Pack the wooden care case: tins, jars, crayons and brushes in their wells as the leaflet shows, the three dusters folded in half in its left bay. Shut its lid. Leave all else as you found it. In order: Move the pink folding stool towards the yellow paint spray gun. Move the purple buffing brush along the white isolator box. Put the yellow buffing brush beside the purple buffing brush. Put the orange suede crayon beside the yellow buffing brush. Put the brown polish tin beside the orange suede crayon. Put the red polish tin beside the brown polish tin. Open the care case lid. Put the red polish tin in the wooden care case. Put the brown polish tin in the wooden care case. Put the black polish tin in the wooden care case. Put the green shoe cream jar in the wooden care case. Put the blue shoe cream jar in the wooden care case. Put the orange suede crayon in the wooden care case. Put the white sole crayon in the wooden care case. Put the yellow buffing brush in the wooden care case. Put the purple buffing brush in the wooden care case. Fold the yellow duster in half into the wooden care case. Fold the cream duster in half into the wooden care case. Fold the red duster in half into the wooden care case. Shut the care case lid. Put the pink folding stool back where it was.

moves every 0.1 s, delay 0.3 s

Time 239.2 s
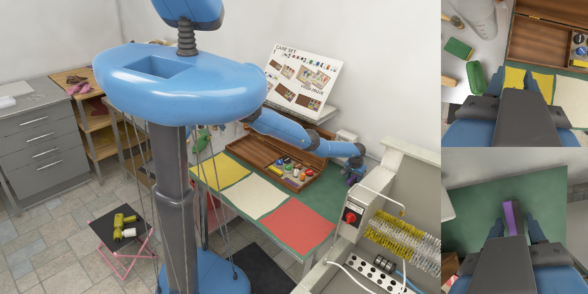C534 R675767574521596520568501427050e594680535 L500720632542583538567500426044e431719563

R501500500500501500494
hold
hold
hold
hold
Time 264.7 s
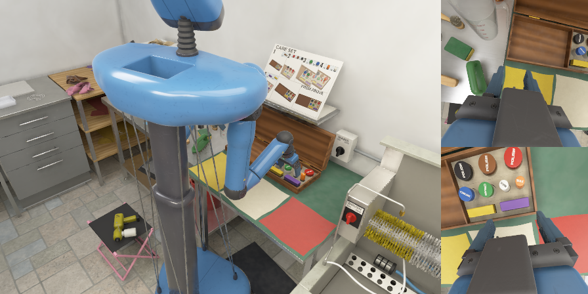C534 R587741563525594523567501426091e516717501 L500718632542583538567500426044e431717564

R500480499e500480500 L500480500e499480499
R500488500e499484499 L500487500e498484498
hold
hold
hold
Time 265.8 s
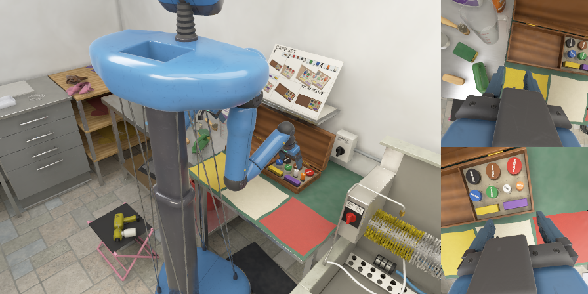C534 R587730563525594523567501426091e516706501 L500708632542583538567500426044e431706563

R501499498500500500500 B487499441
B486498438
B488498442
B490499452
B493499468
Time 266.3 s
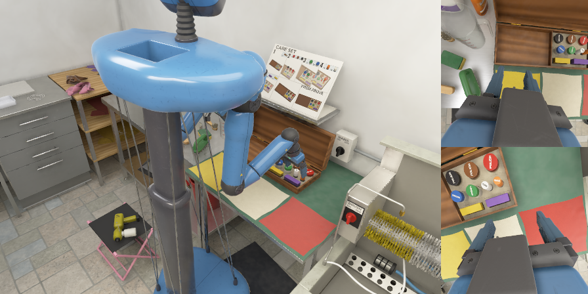C534 R591731544528594519556500417091e512706492 L514708624546583532557500418044e436706565

B497500485
hold
hold
hold
hold
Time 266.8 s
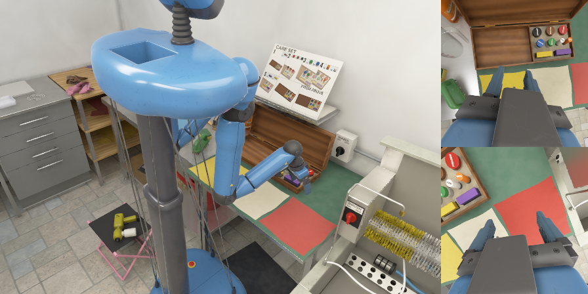C534 R590730520531594515543501410091e505706481 L527707610551583525543500410044e441706565

hold
hold
hold
hold
R495501505499496501460 L497503502498496500506
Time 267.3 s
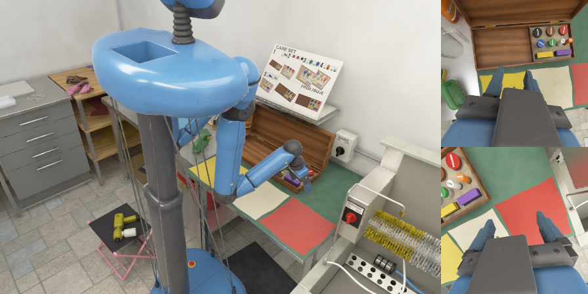C534 R591730521531594515543501410091e505706481 L527707611551583524544500410044e441706565

R488503510498492501460 L494506502497492501500
R482505513498489501460 L490509503496489501500
R479505515498486502500 L488511503494487501500
R478505517497485502467 L487511503494486501500
R478506518497485502500 L488511504494486501500
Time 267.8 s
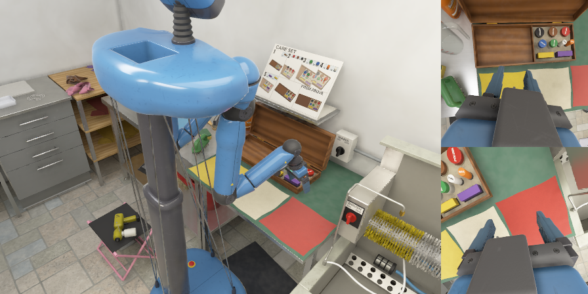C534 R588731523529594515548500412091e505706481 L526709612549584525549498413044e440706565

R478507518497485502500 L488512504494486501500
R478506517497485503500 L488512504494486501500
R478506517497485503500 L488511504494486501500
R479505517498485502500 L488511503494486501500
R478506517497485502500 L488512503494486501500
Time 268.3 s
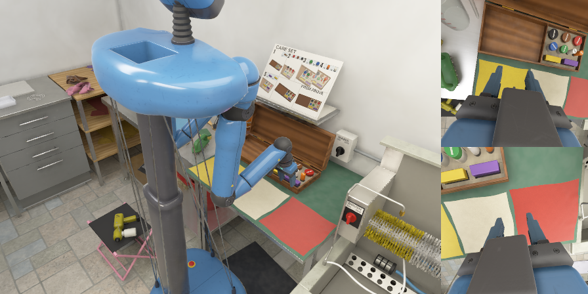C534 R575735533521596517572497431050e504705477 L518716614539588527572489431050e436706562

R478506517497485502500 L488512503494486501500
R479505517497485502500 L488511503494486501500
R478505517497485503500 L488511503494486501500
R478506517497485503500 L488512503494486501500
R479506516498485502500 L488512503494486501500
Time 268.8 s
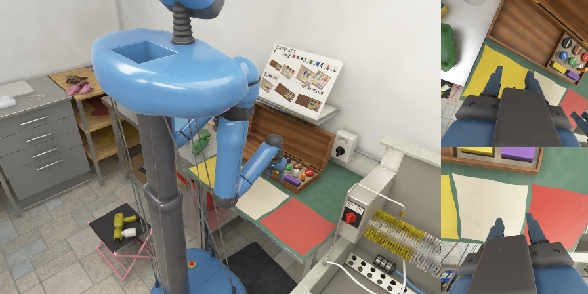C534 R563738542512598516589496455050e506705475 L512722615531591526587484454050e435706560

R478506516498485502500 L488511503494486501500
R478506516497485502500 L488511503494486501500
R479506516497485502500 L488511503494486501500
R480506517497485502500 L488511503494486501500
R480508516498485501500 L488511502494486501500
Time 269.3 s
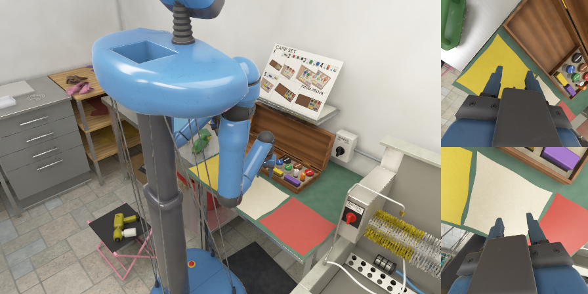C534 R551741551504599512598498482050e511706478 L505729617523595523596481481050e434706559

R481509516498485500500 L488511502494486501500
R481509515498485500500 L488511502494486501500
R482509515499485500500 L488512502494486502500
R482509515499485500500 L488512502494486502500
R482509515498485500500 L489513502494486501500
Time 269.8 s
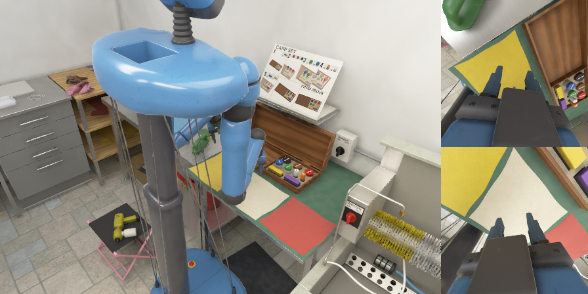C534 R541745559500600508600499508050e513706482 L499735618516597517598482508050e434705558

R482509515498485500500 L489517501495486502500
R482510515498485499500 L488521499495486503500
R482509515499485499500 L487522498496486503500
R482509515499484500500 L487523497496485503500
R482511515498484500500 L488524497496485503500
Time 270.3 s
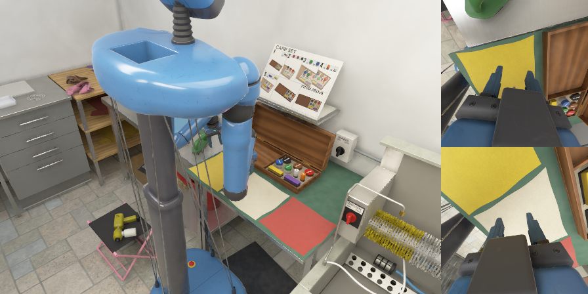C534 R530751567499600504593499537050e515706488 L493743619510599509593488535050e435705557

R482514515498486500500 L488525497496486503500
R484520515499490500500 L490528498496489503500
R487526513499493500500 L493530499497491502500
R491525509 L496527499499495501500
R495520505 L498521499
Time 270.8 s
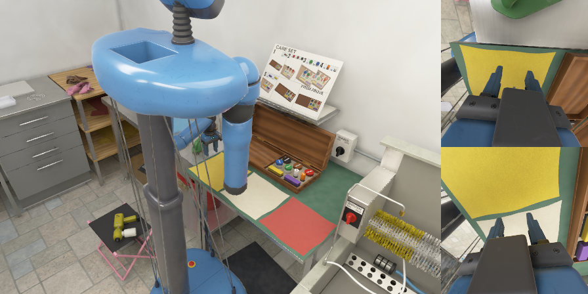C534 R520757576500600500579500562050e516706496 L486756618502600503580497560050e434705555

R498511502501500500500 L500511500500500500500
hold
hold
hold
hold
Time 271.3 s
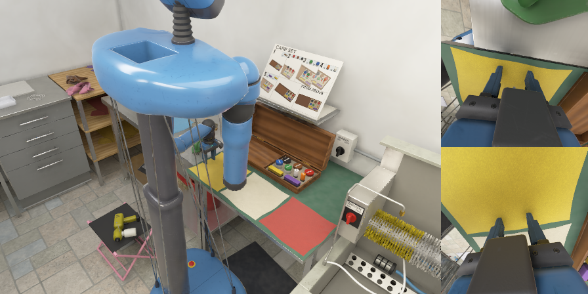C534 R516768580500600500574500567050e515705501 L484769617500600500574500567050e434705555

hold
hold
L499498499
hold
L499499500
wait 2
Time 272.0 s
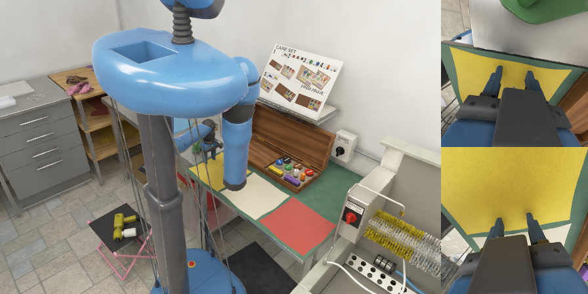C534 R516768580500600500574500567050e515705500 L483768617500600500574500567050e434705555

hold
R499501499 L500501500
R498503498 L500504500
R498504498 L500505499
R499504499 L500503499
R499503500 L500502500
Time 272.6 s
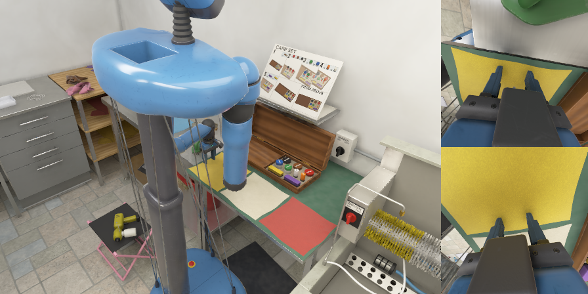C534 R516769580500600500574500567050e515705500 L483769617500600500574500567050e434705555

R500503500 L500502500
L500502500
L500502500
hold
hold
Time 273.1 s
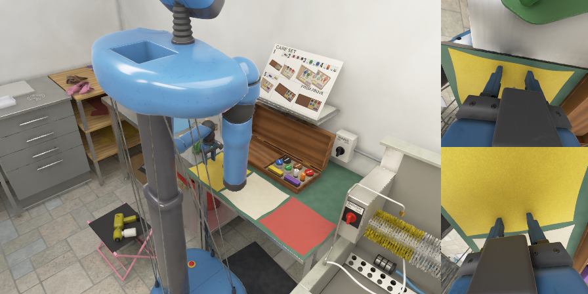C534 R515770580500600500574500567050e515705500 L483770617500600500574500567050e434705555

hold
R500503500500500500490 L500502500500500500490
R500503500500500500490 L500502500500500500490
R500503500500500500490 L500502500500500500490
R500502500500500500490
R500503500500500500490 L500502500500500500490
R500503500500500500490 L500502500499500500490
R500503500500500500490 L500502500499500500490
hold
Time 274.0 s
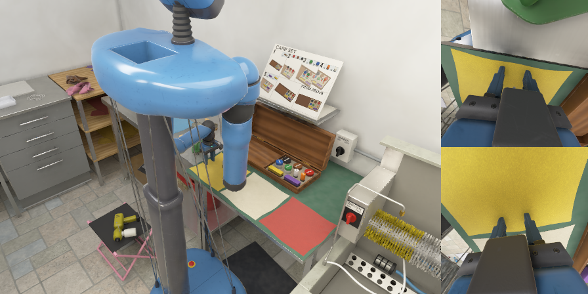C534 R515770580500600500574500567041e515705500 L483770617500600500574500567041e434705555

L500501500500500500500
R500502500 L500502500
hold
R500503500500500500490 L500502500500500500490
R500503500500500500490 L500502500500500500490
R500503500500500500490 L500502500500500500490
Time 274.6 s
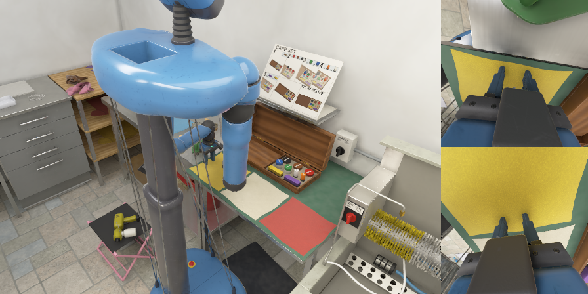C534 R515770580500600500574500567032e515705500 L483770617500600500574500567036e434705555

R500503500500500500490 L500502501500500500490
R501503500500500500490 L500502501499500500491
R501503500500500500490 L500502501499500500493
R500503500500500500492 L500502500500500500495
R500503500500500500493
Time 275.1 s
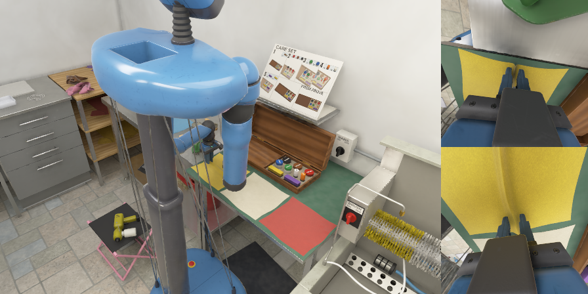C534 R515770580500600500574500567023e515705500 L483770617500600500574500567009e434705555

R500503500500500500493
R500503500500500500493
R501503500500500500494
R501503500
L500503500
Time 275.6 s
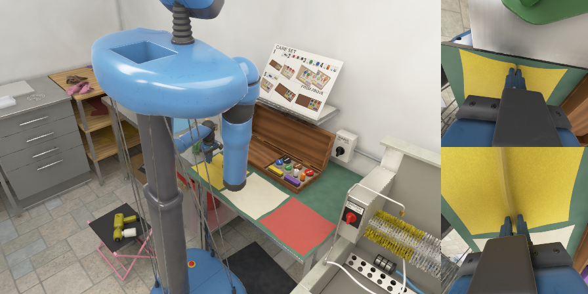C534 R515770580500600500574500567012e515705500 L483770617500600500574500567002e434705555

R501503500500500500495
hold
L500502500
hold
hold
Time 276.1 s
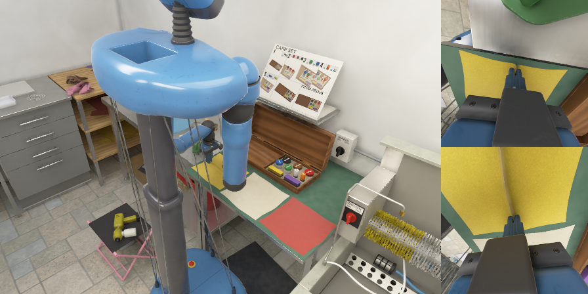C534 R515770580500600500574500567002e515705500 L483770617500600500574500567002e434705555

L500503500
hold
hold
R501504500 L500502500
hold
hold
R501503500 L500503500
hold
hold
hold
hold
L500502500
hold
hold
L500503500
hold
hold
R501504500
L500502500
hold
R501503500
L500503500
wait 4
L500502500
hold
hold
L500503500
hold
hold
R501497500 L500496500
R501490500 L500489500
R500481500 L500481501
R500475499 L500476500
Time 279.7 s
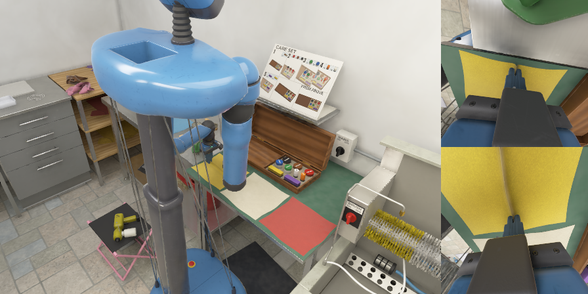C534 R515770580500600500574500567002e515705500 L483770617500600500574500567002e434705555

R500474499 L500474500
R501474500 L501474500
R502474502501500499500 L503474502501500499500
R505475503502500498500 L504475503502500498500
R507476504502500497500 L506475503503500497500
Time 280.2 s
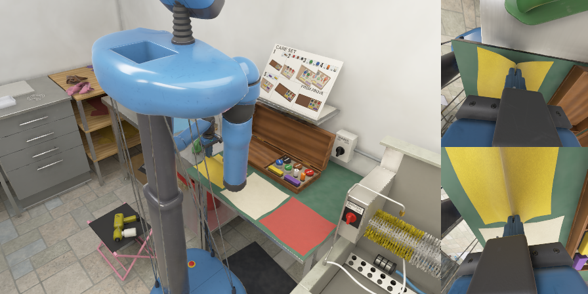C534 R515757579500600500574500567002e515705500 L483757617500600500574500567002e434705555

R509476505503500496500 L508476504504500496500
R511477506504500495500 L510477505504500495500
R513479507505500494500 L512478507504500494500
R516482510505500493500 L515481509505500494500
R519485512506500493500 L518485511506500494500
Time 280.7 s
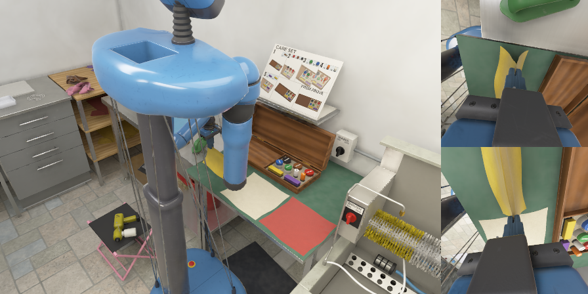C534 R520743582506600506574491567002e515705501 L487743619507600506574491567002e435705556

R521488513506500493500 L520488512506500493500
R521490513506500493500 L520490512506500493500
R519491512505500494500 L518491511505500494500
R517492510505500495500 L516492510505500495500
R514493509504500495500 L513494508504500496500
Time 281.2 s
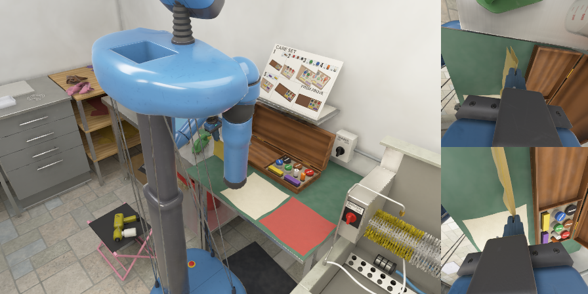C534 R530735589519597517572475565002e516705503 L497735625519597517572475565002e437706559

R510495506503500496500 L509495505503500496500
R506497503 L505497503
L501499501
hold
hold
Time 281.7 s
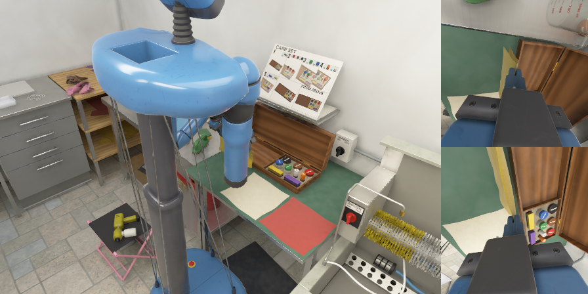C534 R536732593525594523570466563002e516704504 L503732629525594523570466563002e438706561

hold
hold
hold
R500500500
hold
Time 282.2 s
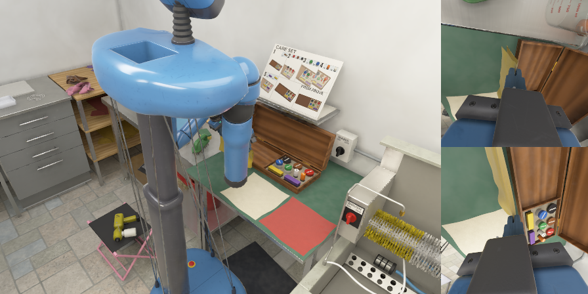C534 R537732593525594523570466563002e516704504 L503732629526594523570466563002e438706561

hold
hold
hold
hold
hold
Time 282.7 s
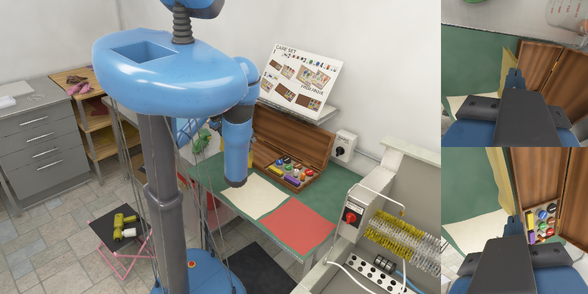C534 R537732593525594523570466563002e516704504 L503732629526594523570466563002e438706561

hold
hold
hold
hold
hold
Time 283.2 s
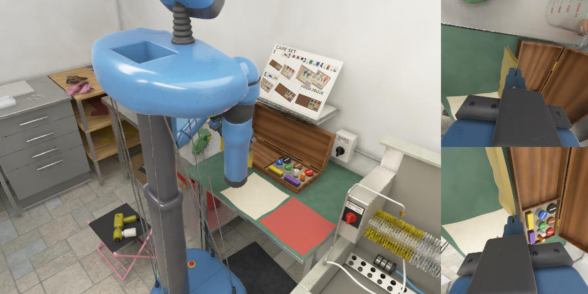C534 R537732593525594523570466563002e516704504 L503732629526594523570466563002e438706561

R505500505501500499500 L506500505501500499500
R512500510502500498500 L512500510502500498500
R518500515502500497500 L517499515502500498500
R521500518503500497500 L521499519503500497500
R522499520503500497500 L522500520503500497500
R522499519503500496500 L522500519503500497500
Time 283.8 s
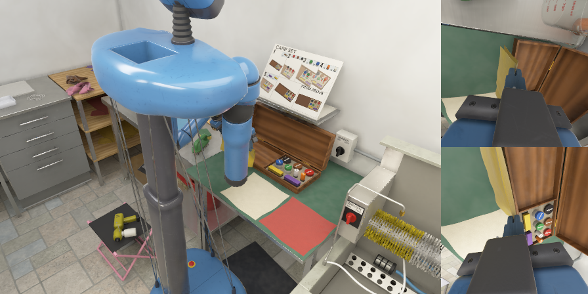C534 R540732596527593524569463562002e517704506 L506732632527593524569463562002e440706562

R522499519503500496500 L521499519503500496500
R521500519503500496500 L521499519503500496500
R521500519503500497500 L521500519503500496500
R522502518503500497500 L522501519503500497500
R521503519503500497500 L522502519503500497500
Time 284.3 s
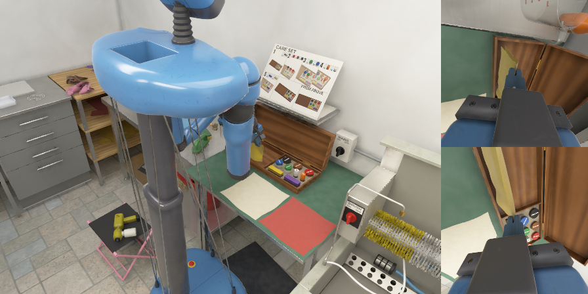C534 R552732607533590529567456560002e519702513 L518732643533590529567456560002e447706570

R521503519503500497500 L521503519503500497500
R521503518503500497500 L521503519503500497500
R521503518503500497500 L521503519503500497500
R522503518503500497500 L521503518502500497500
R521503518502500497500 L521503518502500497500
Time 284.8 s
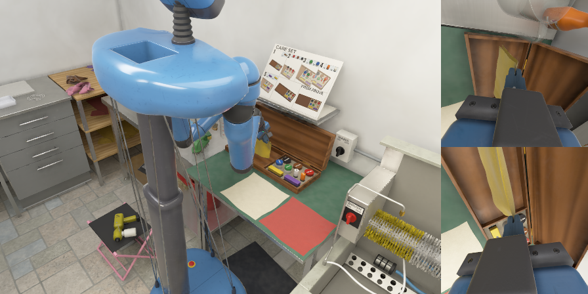C534 R565734618538586534564449557002e524698522 L532733655538586534564449557002e456704579

R521505518502500498500 L521505518502500498500
R520506518 L520507518502500499500
R518507516501500499500 L518508516
R516508514 L515508514
R512507510 L512506511
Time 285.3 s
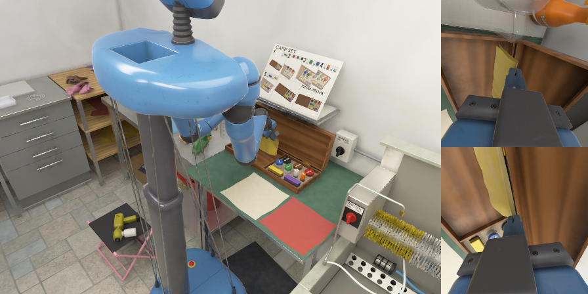C534 R576737629541583537562444556002e529693531 L543736665541583537562444555002e464701587

R509504507 L508504508
R505502503 L504502503
hold
hold
hold
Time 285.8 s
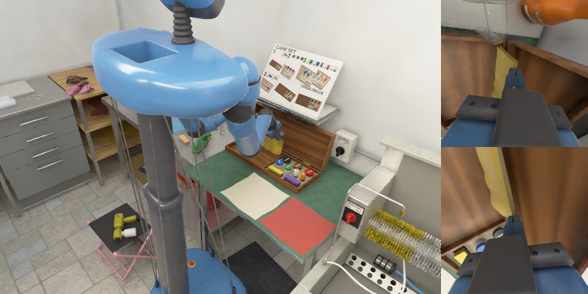C534 R583740634542583538562444555002e532689536 L549740671542583537562444555002e469699592

hold
hold
hold
hold
hold
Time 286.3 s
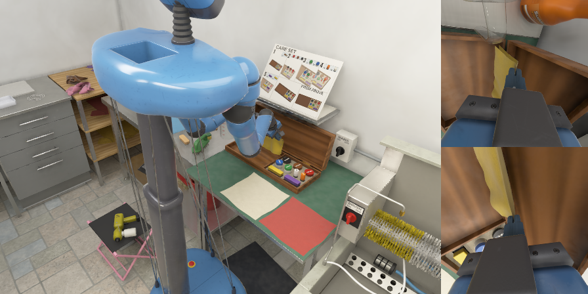C534 R583740634542583538561444555002e532689536 L549740671542583538562444555002e469699592

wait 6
R499500500 L499500500
R498502498 L497502499
R496505496 L496505497
R494508495 L494508494
R493510493 L492510493
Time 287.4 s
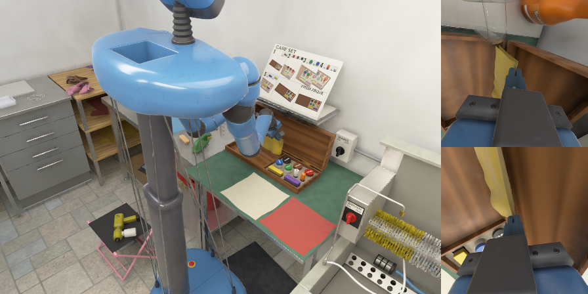C534 R582740634542583538562444555002e532689536 L549740671542583538562444555002e468699592

R492511492 L492510493
R491511492 L492510493
R491510493 L491510493
R492510493 L491511493
R492510493 L492510493
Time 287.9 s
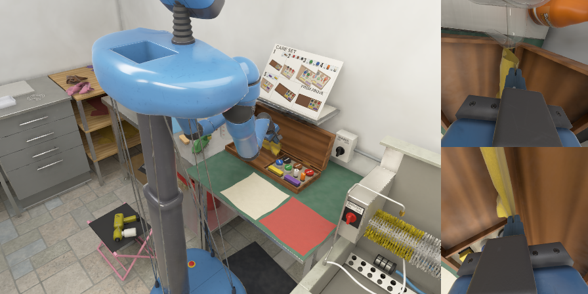C534 R579745631542583538561444555002e530692533 L546744668542583538562444555002e465701589

R492510492 L492510492
R492510492 L492510492
R492510492 L492510492
R491510492 L492509493
R491510493 L491510493
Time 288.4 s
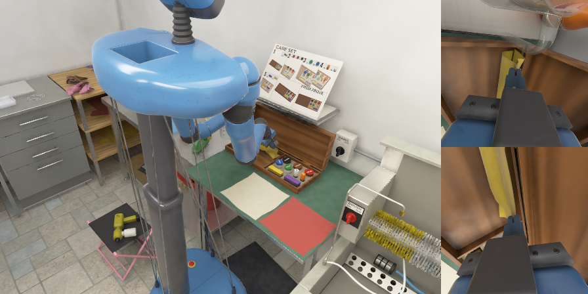C534 R575750627542583538561444555002e528695529 L541750664542583538562444555002e461703584

R492510493 L491510493
R492509493 L491510493
R492510492 L491510492
R491510492 L492509492
R491509492 L491509492
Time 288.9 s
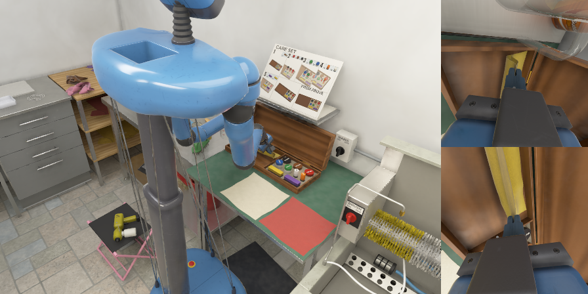C534 R570757623542583538561444555002e525698523 L536756659542583538562444555002e456704579

R491508491 L491508492
R491508491 L490508492
R491508492 L491508492
R491507492 L491508492
R492506493 L492506493
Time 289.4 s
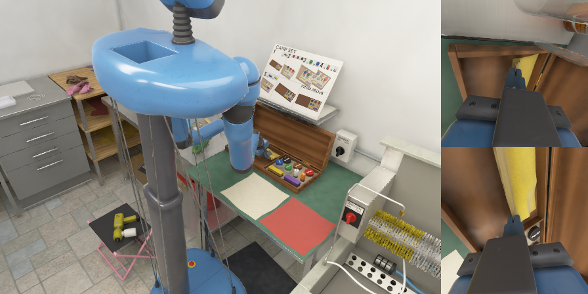C534 R565761619542583538562444555002e523699520 L532761655542583538562444555002e452705576

R494505494 L493504494
R495504495 L495503496
L498502498
hold
hold
